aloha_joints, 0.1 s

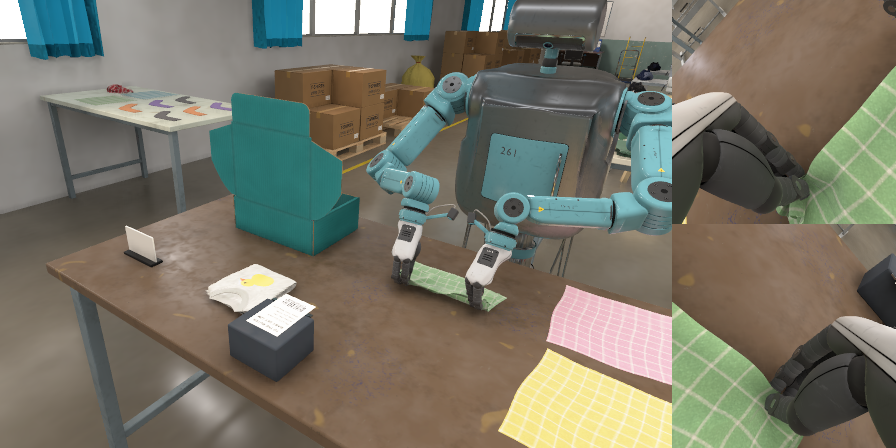R joints 44 26 -49 99 24 -83 44, 521 -142 821, -14 -1 -99, 99 5 -14, 0, tips 16 43 122, 20 56 124, 4 54 123. L joints 70 17 -85 88 36 -75 73, 521 29 821, -14 -1 -99, -99 6 14, 0, tips 16 -34 125, 20 -48 125, 3 -46 125. Torso joints 300. Base. Camera 1413 230 1395, -76 -50 -42, -56 83 3
[1.219, 0.303, -1.486, 1.541, 0.636, -1.308, 1.267, 0.00, 0.016, -0.034, 0.125, 0.020, -0.048, 0.125, 0.003, -0.046, 0.125, 0.766, 0.461, -0.847, 1.722, 0.421, -1.442, 0.776, 0.00, 0.016, 0.043, 0.122, 0.020, 0.056, 0.124, 0.004, 0.054, 0.123, 0.300, 0.000, 0.000, 0.000]

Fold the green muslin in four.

[1.217, 0.304, -1.489, 1.544, 0.615, -1.301, 1.276, 0.00, 0.016, -0.035, 0.123, 0.021, -0.059, 0.126, 0.003, -0.058, 0.125, 0.727, 0.483, -0.857, 1.776, 0.347, -1.399, 0.811, 0.06, 0.015, 0.034, 0.123, 0.021, 0.062, 0.125, 0.004, 0.063, 0.125, 0.300, 0.000, 0.000, 0.000]
